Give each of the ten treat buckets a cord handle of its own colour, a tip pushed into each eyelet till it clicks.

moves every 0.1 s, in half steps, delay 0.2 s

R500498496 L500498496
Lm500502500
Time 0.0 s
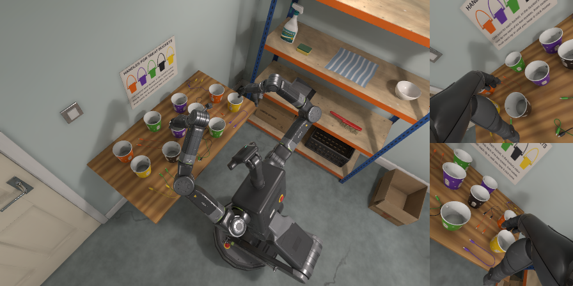C559 R569770486500600500418500558096t515488623i521606624m504606625r487607622l472604602e654764461 L480762425500600500582500443096t515512623i521394624m504394625r487393622l472396602e485765353

Li498500500m500519499r500511501l500502501
Li496500500m500544485r500542494l502524507
R502496498 Li495500500m502555462r502563467l506554496
Lm502541456r503551448l507561468
Li498500500m502518469l505539455
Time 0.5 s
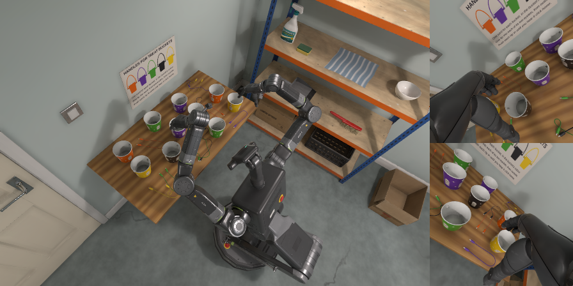C559 R569770486500600500418500558096t515488623i521606624m504606625r487607622l472604602e654764461 L480762425500600500582500443086t515512623i518395624m504428617r487423620l473411608e485765353

Ll501511465
Lm500501494l500499484
Lm500500495r500499495l500499494
Rm500498500
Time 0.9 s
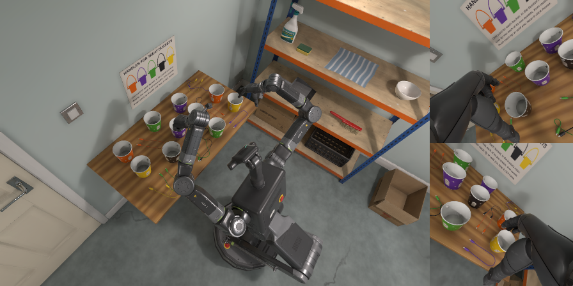C559 R569770486500600500418500558096t515488623i521606624m504606625r487607622l472604602e654764461 L480762425500600500582500443072t515512623i515395624m506457578r490461571l478461563e485765353

Ri498500500m500481499r500489501l500498501
Ri496500500m500456485r500458494l502476507
Ri495500500m502445462r502437467l506446496
Rm502459456r503449447l507439468
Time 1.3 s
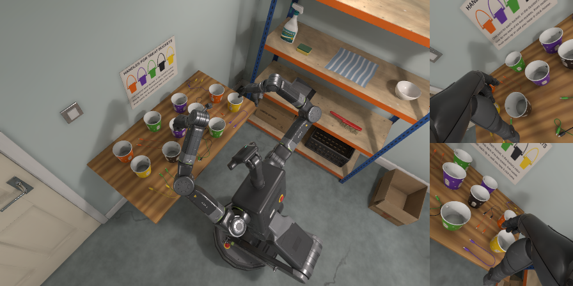C559 R569770486500600500418500558091t515488623i519606624m504584623r487590622l472598605e654764461 L480762425500600500582500443072t515512623i515394624m506457574r490460566l478461560e485765353

Ri498500500m502482469r502477457l505461455
Rl501489465
Rm500499494r500500496l500500486
Rm500500495r500500498l500502495
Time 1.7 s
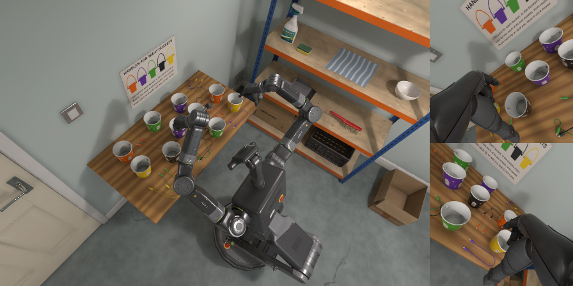C559 R569770486500600500418500558071t515488623i516605624m506543579r490540571l479538566e654764461 L480762425500600500582500443072t515512623i515394624m506457574r490460566l478461560e485765353

R502494496r500500498l500501497 L502492496
R504484494r500500498e504486498 L504482496e506488500
R504470494502500502500r500500498l501500498e508470494 L506468494502500502500e512476500
R506456492r500500498e512452490 L508456492e514466498
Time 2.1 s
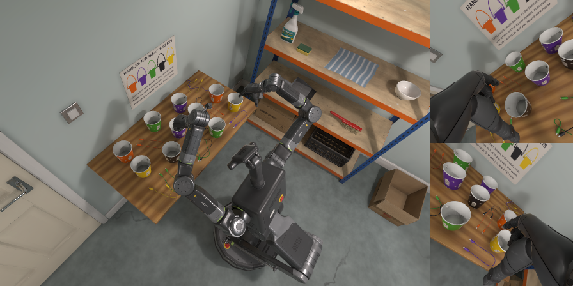C559 R569770486500600500418500558072t515488623i515605624m506543574r490540569l478539561e654764461 L480762425500600500582500443072t515512623i515394624m506457574r490460566l478461560e485765353

R504450494e510442488 L506450492e518462502
R502442496r500501499e508434488 L502444496e524456504
R500444498e506432488 L500444498e524454504
R500446498e508436488 L500446498e524454502
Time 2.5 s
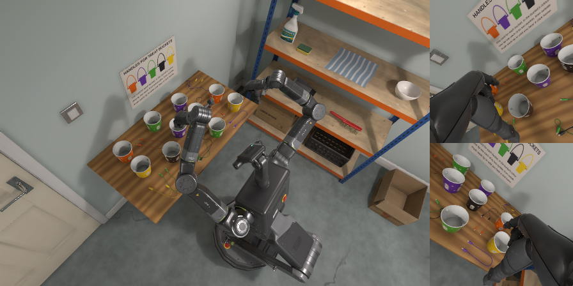C559 R570761485499600501418499558072t515488623i515605624m506543574r490540567l479539560e656756459 L482752424499600501582501443072t515512623i515394624m506457574r490460566l478461560e488758353

R500450498e508440490 L500450496e520456500
R500452496e508442490 L500454496e520458500
R500456496e508446492 L500456498e518460498
R500458498e508448492 L500458498e516460498
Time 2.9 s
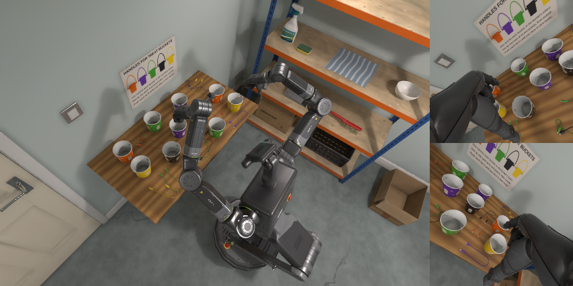C559 R570751485499600500418499557072t515488623i515605624m506543574r490540567l479539559e657742456 L482742424499600500582501443072t515512623i515394624m506457574r490460566l478461560e493749353

R500458498e508448494 L500458498e516460498
R500456498e508446492 L500458498e516458500
R500452498e506444492 L500454498e518456500
R500450498e504444492 L498452496e520456500
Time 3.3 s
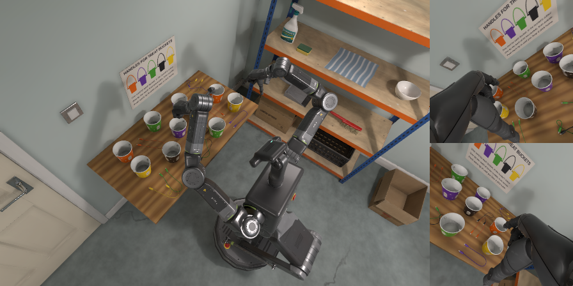C559 R570743485499600500418499558072t515488623i515605624m506543574r490540567l479539559e658731455 L482734425499600501582501443072t515512623i515394624m506457574r490460566l478461560e496741353

R498454496e504446494 L500454496e518456500
R498456496e504448494 L498456498e518458502
R500456498e504450496 L498458498e518458502
R500456500e502450496 L498458498e516458502
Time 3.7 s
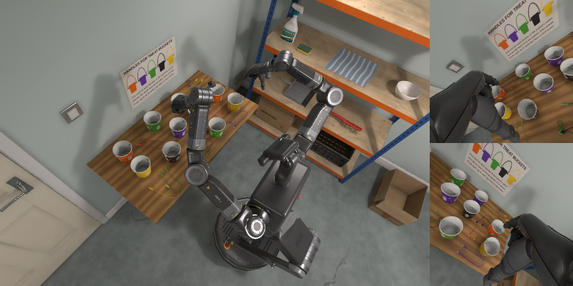C559 R570734485499600500418499557072t515488623i515605624m506543574r490540567l479539559e659719453 L482725424499600500582501443072t515512623i515394624m506457574r490460566l478461560e500732353

R498454498e502448496 L500456498e516458502
R498452498e500446496 L500454498e518456504
R498454498500500500500e500448496 L498456498500500500500e518456504
R498458498e500452498 L498458498e516460506
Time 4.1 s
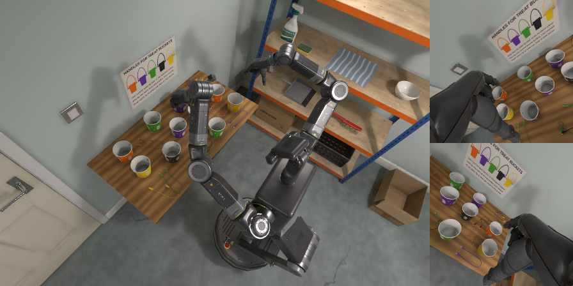C559 R570725486499600500418499557072t515488623i515605624m506543574r490540567l479539559e659709452 L481717425499600500582501443072t515512623i515394624m506457574r490460566l478461560e503723353

R498460498e502454500 L498462498e514462506
R498466498500500500500e504458502 L498468498e508470504
R500476498e502470504 L498478498500500500500e506480506
R500488498 Le504494506
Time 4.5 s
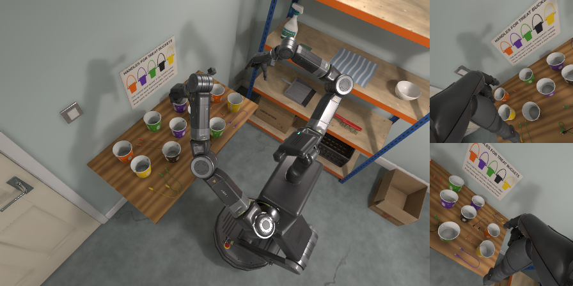C559 R569717486499600500418500557072t515488623i515605624m506543574r490540567l479539559e659699451 L481709425500600500582500443072t515512623i515394624m506457574r490460566l478461560e506715353

hold
hold
R500494496 L500496496500500500500
hold
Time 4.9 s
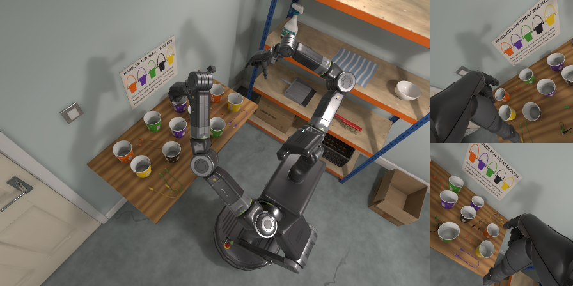C559 R569716486500600500418500557072t515488623i515605624m506543574r490540567l479539559e659695452 L480708425500600500582500443072t515512623i515394624m506457574r490460566l478461560e506713354

hold
R492504492500502500500t500504501i500496501 L504502492500504500500t500496501i500504501
R480514486500506500500t500510501i500491501 L506514488500508500500t500490501i500509501
R464530479500510500500t500511501i500488501 L508530482502514498500t500489501i500512501e464534475
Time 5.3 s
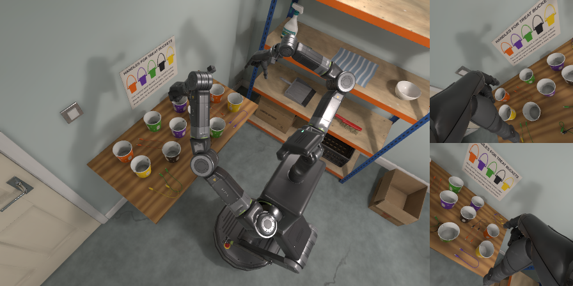C559 R569715486500600500418500558071t515488623i515605624m506543574r490540567l479539559e659695452 L480708425500600500582500443072t515512623i515395624m506457574r490460566l478461560e506713354

R447544469500512502500t500512500i500487496 L512546476502520498500t500488500i500513496e451542463
R433558463498516504500t500511495i500487489 L515558466500528498500t500489495i500513489e445550451
R425566459498520504500t500512488i501486483 L519568464500532498500t500488488i501514483e445552441
R421570457498522504500t501511483i501489487 L521572462500534498500t501489483i501511487e447548433
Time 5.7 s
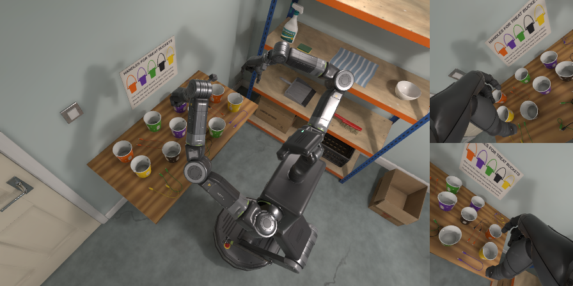C559 R561723482499600499422500563049t515502624i516589623m506543574r490540567l479539559e656692451 L483715422500600500575500434049t515498624i516411623m506457574r490460566l478461560e500719350

R419572455498522504500t501509487i501490493e430478507 L523574462500534498500t501491487i501510493e453544427
R419570455498520506500t501510493i501490499e424496525 L523572462500534498500t501490493i501510499e461542429
R421572457498520506500t500511498i500495500e417514535 L523574464500534496500t500489498i500505500e469554439
R421572459498520504500t501511499i501495500e409522534 L523574464500534496500t501489499i501505500
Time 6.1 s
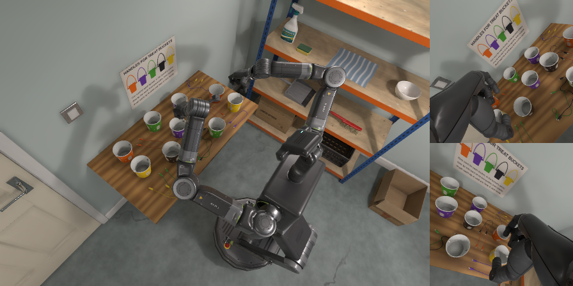C559 R543739473496600498434499575025t517518607i517572608m506543574r490540567l479539559e640687452 L487731414500600500556500417025t517482607i517428608m506457574r490460566l478461560e487731333

R421572457498522504500t499499499i500498499r500500499e403530532 L523572464500534496500t499501499i500502499l500500499
R419570457498522506500t500500499i501495498m500500498r500500497l500500498e398538528 L521572462500534498500t500500499i501505498m500500498r500500498l501499498
R419570455498522506500t500497500i500498500m500500501r500500499l500499500e394546524 L521572462502534498500t500503500i500502500m500500501r500500499l501500500
R423568457498520504500t501503500m500500501l500500501e396552520 L521570464502532498500t501497500m500500501
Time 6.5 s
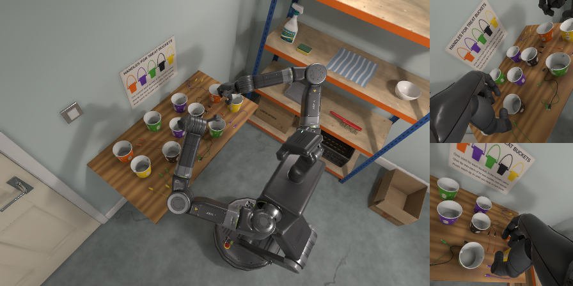C559 R526754465493600498445498584016t516523606i517567607m506543573r490540566l479539559e621692458 L491746408502600500535499406017t516477606i517433607m506457573r490460566l479461559e483744323

R427566459498518504500t501504500r500500501e398574524 L521568466500532498500t501496500r500500501l500500501
R435556465498516504500t500501500i500499500e409606534 L517558470500528498500t500499500i500501500
R450546473498514504500t500504499i501494498m500500498r500500498l500500498e429630539 L516550476500524498500t500496499i501506498m500500498r500500498l500500498
R474526486t500501500i500499500m500501500r500500501l500499500e458592525 L516542480500520498500t500499500i500501500m500499500r499500500l500500499
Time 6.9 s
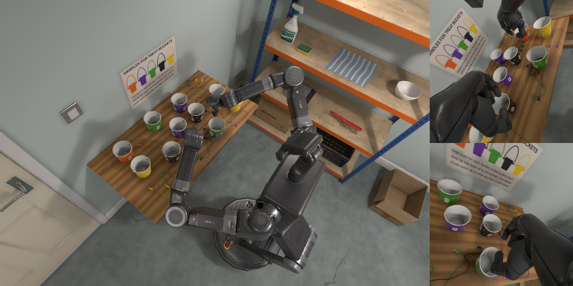C559 R513766458491600497455498589013t517526606i518566608m506543574r490540566l479539560e606701461 L495759402503600500516499401013t517474606i518434608m506457574r490460566l479461560e482753316

R494510496500504502500t500503499i500498499m500500499r500500499l500500499e486542510 L514534484500516500500t500497499i500502499m500500499r500500499
Rt500500501i499503501m500500501r500500501l500500501 L510516488t500500501i499497501m500500501r500500501l500500501
R504498498 L504504494
Lr500500501
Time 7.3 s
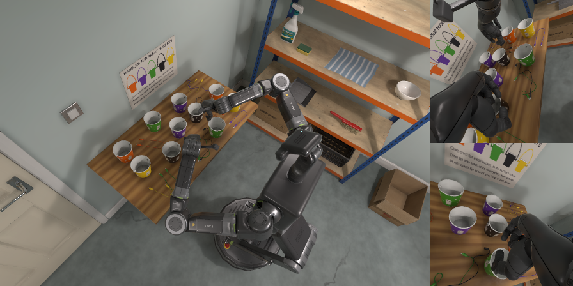C559 R508771456490599497460498592009t517529606i518563607m506543573r490540565l478539559e596718466 L497767398503600500504500400010t517471606i518437607m506457573r490460565l479461559e483760310

hold
hold
hold
R506496502
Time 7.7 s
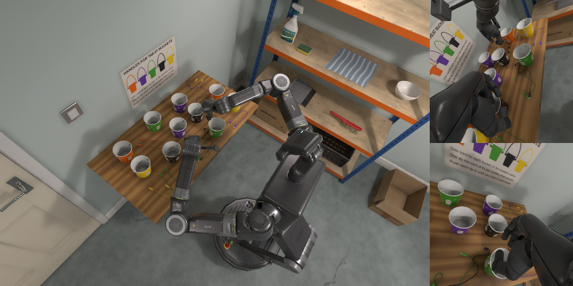C559 R508771456489599497460498592011t517528607i517565608m506543574r490540566l478539560e596719466 L497767398503600500503500400011t517472607i517435608m506457574r490460566l479461560e483761310

R508494508
R512492514500500502500e516486502
R516490520498502502500e522480502
R520486524498502504500e528476502
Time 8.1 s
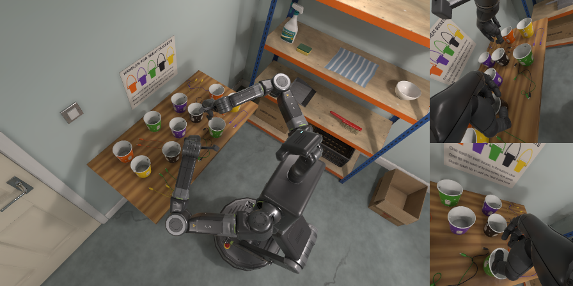C559 R508771457489599497460498592011t517528607i517565608m506543574r490540566l478539560e597719467 L497767398503600500503500400011t517472607i517434608m506457574r490460566l479461560e483761310

R525486530498502504500e534478503
R531484533498502504500e542474503 L502498498
R535484537496504504500e548474503
R541482539492506506500e556472501
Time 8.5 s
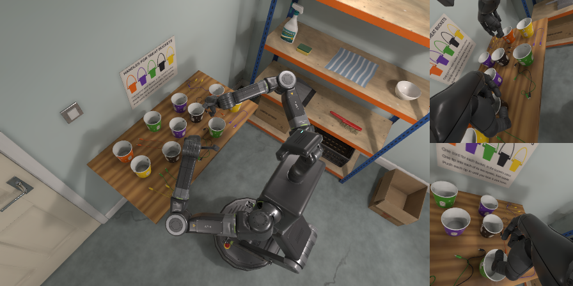C559 R512768462487599496461498592011t517528607i517565608m506543574r490540566l478539560e602714467 L497767398503600500503500400011t517472607i517434608m506457574r490460566l479461560e483761310

R545480541490506508500e562474501
R549480543490506510500e570472499
R553480541488506512500e574476497
R555482541484508514500e580480495
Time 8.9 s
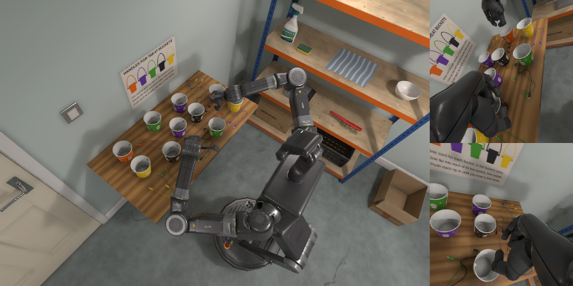C559 R521765471481598491465502594011t517528607i517565608m506543574r490540566l478539560e617708468 L497767398503600500503500400011t517472607i517434608m506457574r490460566l479461560e483761310

R559482537480508518500e584488495
R559482533478508522500e588494493
R558484527476510526500e590504492
R554486521472510528500e590512490
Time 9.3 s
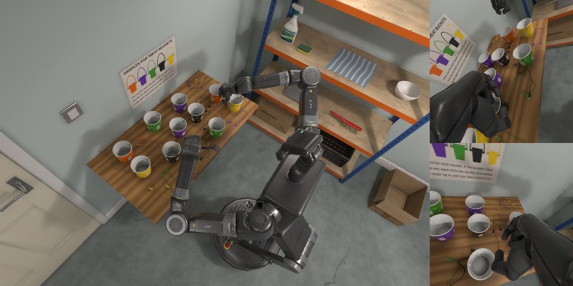C559 R530762478471594482469509595011t517528607i517565608m506543574r490540566l478539560e629705467 L497767398503600500503500400011t517472607i517434608m506457574r490460566l479461560e483761310

R550486515471508535500e590520488
R544486507469508539500e588530489
R538484499467508543500e584542489
R530484491463506545500e578554491
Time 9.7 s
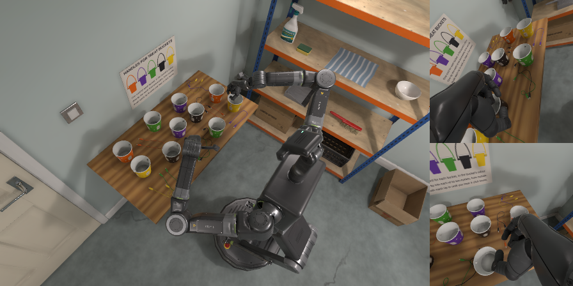C559 R540759482450580467471520594011t517528607i517565608m506543574r490540566l478539560e648707465 L497767398503600500503500400011t517472607i517434608m506457574r490460566l479461560e483761310

R520484486463506549500e568564493
R512482484463506551500e560572495
R504482482463504551500e546582499
R498484486465504549500e532594503
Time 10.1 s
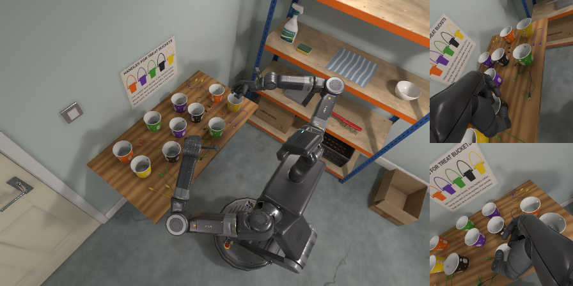C559 R545755480425545453466535587011t517528607i517566608m506543574r490540566l478539560e666721463 L498767398503600500503500400011t517472607i517434608m506457574r490460566l479461560e483761310

R492496492471502541500e516604508
R482510498477498530500e498618512 Le500500502
R470530503486494516500e472624518
R456548505496492502500e454624519
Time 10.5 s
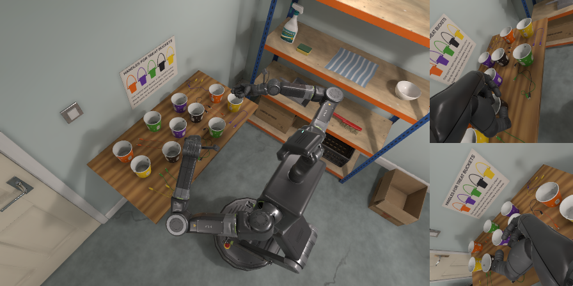C559 R544752479416515448457541581011t517528607i517566608m506543574r490540566l478539560e671735463 L498767398503600500503500400011t517472607i517434608m506457574r490460566l479461560e483761310

R446564505504490490500e432612519
R436570503508490482500e416598517
R428572495510488476500e404588514
R420568487512488472500e390574512
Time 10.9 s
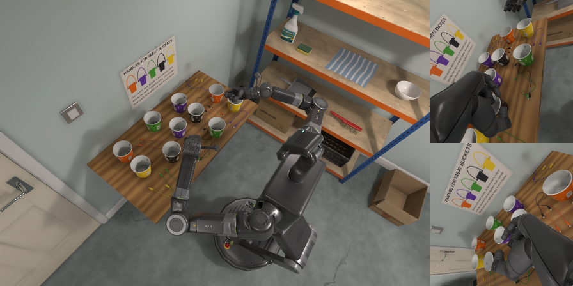C559 R535763480419513443452543577011t517528607i517566608m506543574r490540566l478539560e662759467 L498767398503600500503500400011t517472607i517434608m506457574r490460566l479461560e483761310

R416562477515486470500e382558508
R413552467517486470500e378540504
R411542457519486470500e374530498
R413532451519488470500e374516492
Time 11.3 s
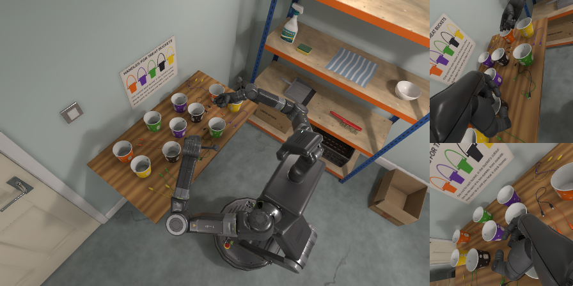C559 R519777477429532437453545576011t517528607i517566608m506543574r490540566l478539560e641774469 L497767398503600500503499400011t517472607i517434608m506457574r490460566l479461560e483761310

R417522447521488468500e374502488
R423512443525488466500e376488484
R429504439529490465500e378478480
R439496439531492465500e386466478
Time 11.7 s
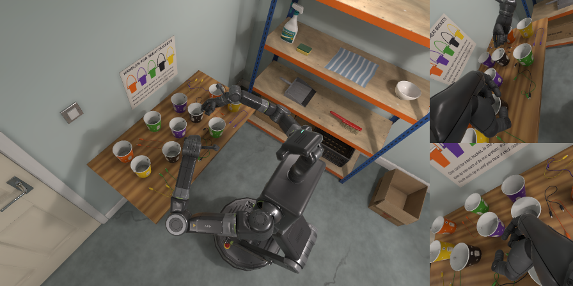C559 R503785468445554437456545578011t517528607i517566608m506543574r490540566l478539560e616778468 L497767398503600500503499400011t517472607i517434608m506457574r490460566l479461560e483761310

R449490443533496463500e394456474
R461484449535502465500
R473478456537506469500
R485476468538510473500
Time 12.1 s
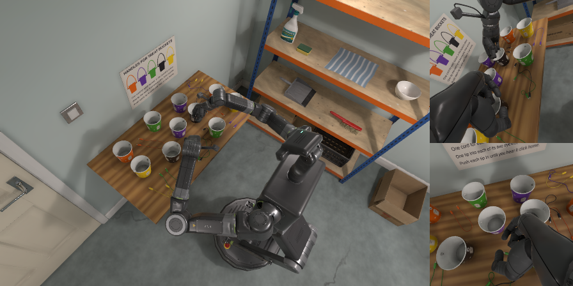C559 R491785457464578449462538585011t517528607i517566608m506543574r490540566l478539560e593772464 L497767398503600500503499400011t517472607i517434608m506457574r490460566l479461560e483761310

R494474478536512477500e446446479
R498474484534514481500e456448483
R500474492530514485500e464456483
R502476496526512490500e472466484
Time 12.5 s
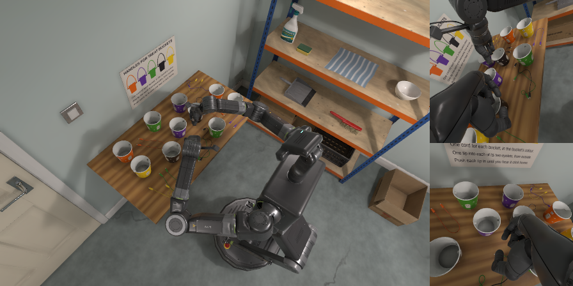C559 R489781452476593473474521594011t517528607i517566608m506543574r490540566l478539560e580762459 L497767398503600500503500400011t517472607i517434608m506457574r490460566l479461560e483761310

R504476496522510494500e480470488
R504480496518508496500e484476490
R504482498514508496500
R504488500510506498500
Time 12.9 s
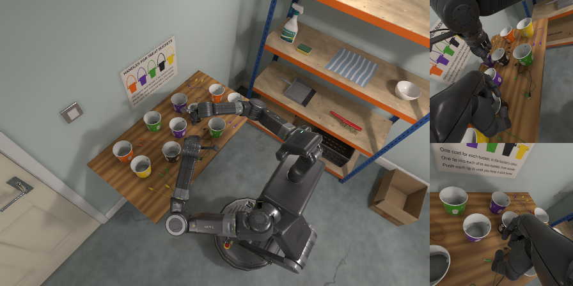C559 R489777452482598492483505598011t517528607i517566608m506543574r490540566l478539560e573753456 L497767398503600500503500400011t517472607i517434608m506457574r490460566l479461560e483761310

R504492500
R504496500502500500500
hold
R502498500
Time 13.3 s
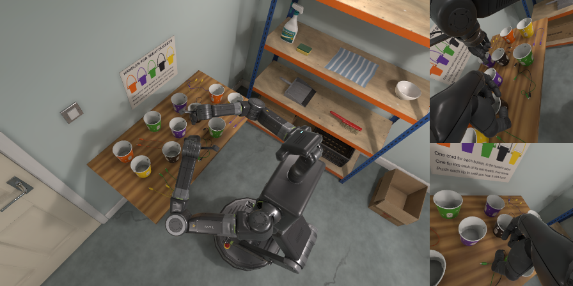C559 R489775452483598497486500599011t517528607i517566608m506543574r490540566l478539560e572752455 L497767398503600500503500400011t517472607i517434608m506457574r490460566l479461560e483761310

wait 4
R504496498
hold
hold
hold
R498506496 L504506496500504500500
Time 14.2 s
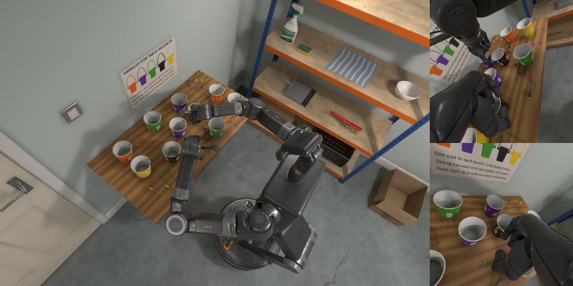C559 R489775452483598497486500599011t517528607i517566608m506543574r490540566l478539560e572752455 L497767398503600500503500400011t517472607i517434608m506457574r490460566l479461560e483761310

R492516492 L508516492500510498500
R482530482 L512532484500516498500
R472542476 L516546478500522500500
R463556471 L519560470500526500500
R457566467 L521570468500530498500
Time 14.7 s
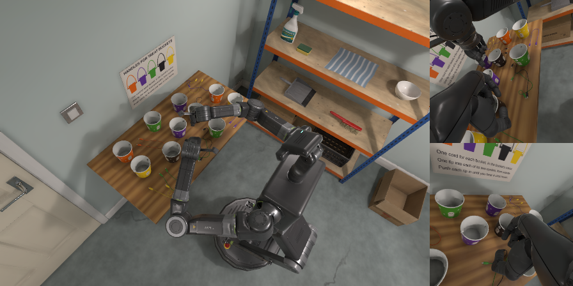C559 R487778451483598497486500599011t517528607i517566608m506543574r490540566l478539560e571753454 L498771396504600499497500400011t517472607i517434608m506457574r490460566l479461560e483763308

R455570465e467522457 L523574466500534498500
R455568465 L523572466500534498500
R461562469 L521566470500530498500
R468554473 L520556474500526498500
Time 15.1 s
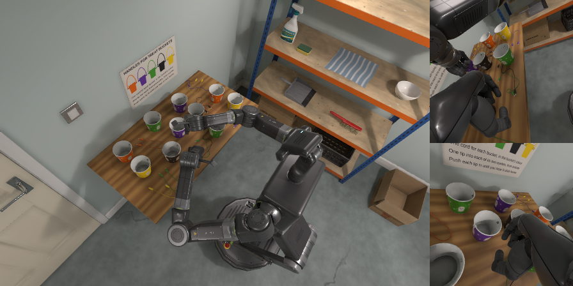C559 R479791444483599497486500599011t517528607i517566608m506543574r490540566l478539560e565758446 L502784390504600499478500403011t517472607i517434608m506457574r490460566l479461560e486771300

R478538480 L516540482500520500500
R486524488 L512526488500514500500
R494510494 L508512496
L504504498
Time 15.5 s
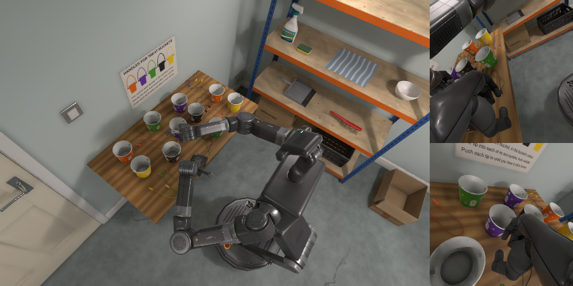C559 R472802439483599497486500599011t517528607i517566608m506543574r490540566l478539560e560762438 L505796385505600498460500408011t517472607i517434608m506457574r490460566l479461560e489777294

hold
hold
hold
hold
hold
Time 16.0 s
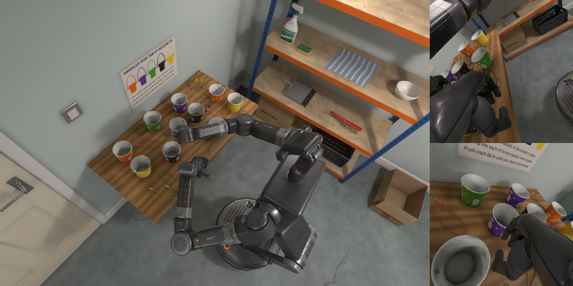C559 R471804438483598497486500599011t517528607i517566608m506543574r490540566l478539560e559762436 L506798384505600498458500409011t517472607i517434608m506457574r490460566l479461560e489778293

R504496502 L504496502
hold
hold
L504496500
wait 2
B502502500
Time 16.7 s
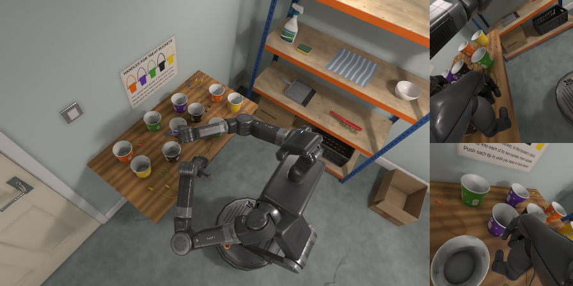C559 R471804438483598497486500599011t517528607i517566608m506543574r490540566l478539560e559762437 L506797384505600498458500409011t517472607i517434608m506457574r490460566l479461560e489778293

B510506499
B520513498
L494502502 B530520497
R492504500500502498500 B538526496
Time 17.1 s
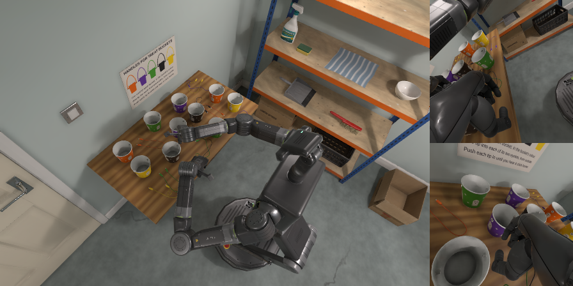C559 R470803438482598498486500599011t517528607i517566608m506543574r490540566l478539560e557762437 L505797384505600498458500409011t517472607i517434608m506457574r490460566l479461560e487778293

B546530496
B550533496
B553535495
B554535495
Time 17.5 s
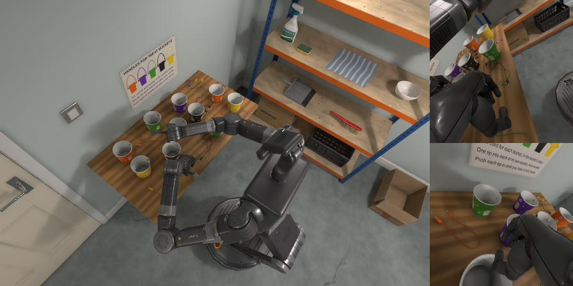C559 R451804440483598498488500599011t517528607i517566608m506543574r490540566l478539560e539762437 L486797386505600498457500410011t517472607i517434608m506457574r490460566l479461560e467778295

R502498500 B551534495
B547531496
B542528496
B535523497
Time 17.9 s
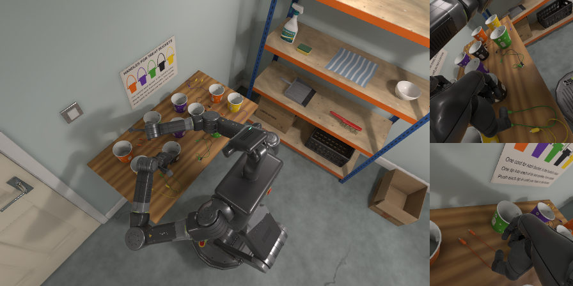C559 R424804443483599498489500599011t517528607i517566608m506543574r490540566l478539560e513762439 L458798388505600498455500411011t517472607i517434608m506457574r490460566l479461560e439778298

B526517497
B515510498
hold
hold
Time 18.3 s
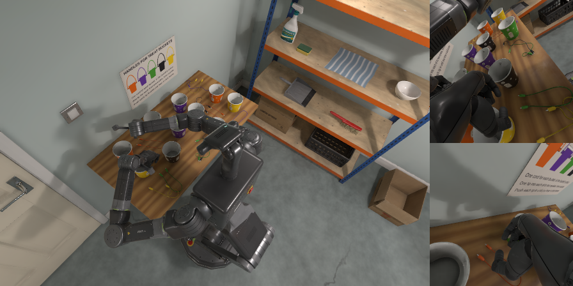C559 R406804446483599498490500600011t517528607i517566608m506543574r490540566l478539560e495762441 L440797390505600498454500411011t517472607i517434608m506457574r490460566l479461560e420778300

hold
hold
hold
hold
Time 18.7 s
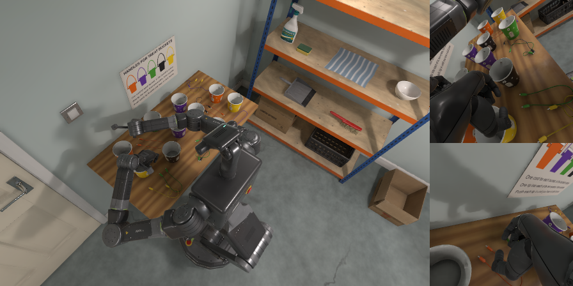C559 R407803446483598498491500600011t517528607i517566608m506543574r490540566l478539560e494762441 L440797390505600498454500411011t517472607i517434608m506457574r490460566l479461560e418778300

hold
hold
hold
hold
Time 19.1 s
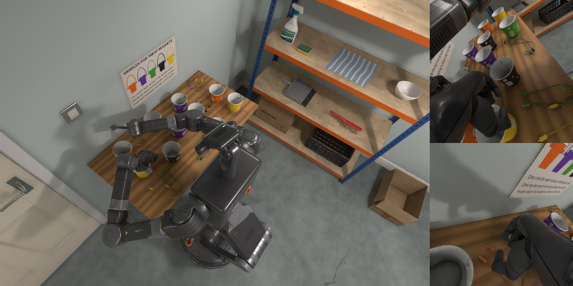C559 R405804446483599498490500600011t517528607i517566608m506543574r490540566l478539560e494762440 L439797390505600498454500411011t517472607i517434608m506457574r490460566l479461560e418778300

hold
R502508498500508500500
R504518498500516500500e490498484
R506532496500524500500e484496476
